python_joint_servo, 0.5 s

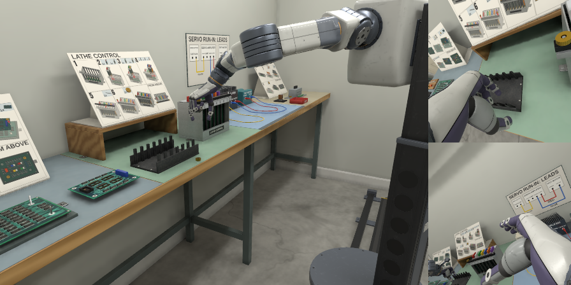R joints 124 89 -131 123 -164 -21 -43, 469 -204 1233, 2 97 -23, 95 5 32, 96, tips 15 -12 123, 21 106 124, 4 106 125, -13 107 122, -28 104 102. L joints 26 82 -40 113 40 -77 89, 473 501 964, 0 -1 -100, -60 -80 1, 30, tips 15 -16 125, 15 -78 126, 6 -44 75, -10 -40 66, -21 -39 60. Torso joints 766. Base. Camera -468 1159 1216, 76 -58 -29, -61 -79 -1
right.servo_j([2.164, 1.546, -2.292, 2.143, -2.869, -0.368, -0.747])
right.gripper.move(0.096)
right.move_thumb(0.015, -0.012, 0.123)
right.move_index(0.021, 0.106, 0.124)
right.move_middle(0.004, 0.106, 0.125)
right.move_ring(-0.013, 0.107, 0.122)
right.move_little(-0.028, 0.104, 0.102)
left.servo_j([0.459, 1.425, -0.703, 1.964, 0.705, -1.338, 1.552])
left.gripper.move(0.030)
left.move_thumb(0.015, -0.016, 0.125)
left.move_index(0.015, -0.078, 0.126)
left.move_middle(0.006, -0.044, 0.075)
left.move_ring(-0.010, -0.040, 0.066)
left.move_little(-0.021, -0.039, 0.060)
torso.move(0.766)
base.move(0.000, 0.000, 0.000)

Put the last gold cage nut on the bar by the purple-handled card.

left.servo_j([0.353, 1.429, -0.745, 1.918, 0.671, -1.431, 1.910])
left.move_index(0.014, -0.077, 0.126)
left.move_little(-0.021, -0.039, 0.059)
